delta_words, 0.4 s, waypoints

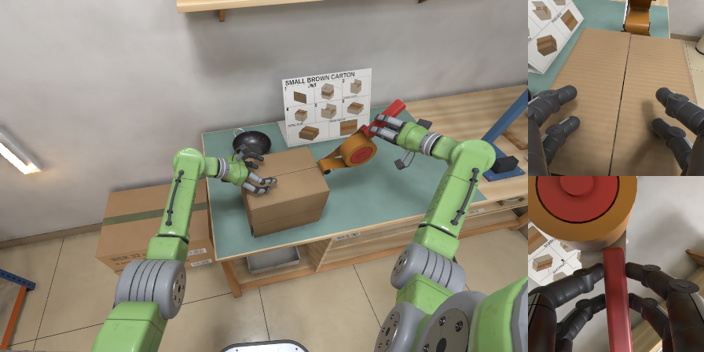R 347 520 599, -50 33 80, -75 -63 -21, 15, tips 19 -16 145, 18 15 146, -18 16 146, -18 -15 145. L -3 643 516, 75 56 34, 41 0 -91, 80, tips 18 48 147, 18 -48 147, -18 -48 147, -18 48 146. Base. Head -4 52. Camera 1594, 0 79 62, 100 0 0

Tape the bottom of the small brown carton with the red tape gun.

R left 27 up 30 near 6 tipaway 1 tipright 5 close 14t500535480i499456467m499454465r499542473 L right 1 down 12 near 2 tipaway 0 close 1t500501500i500500500m500497500r500502500 B500500500 E501499
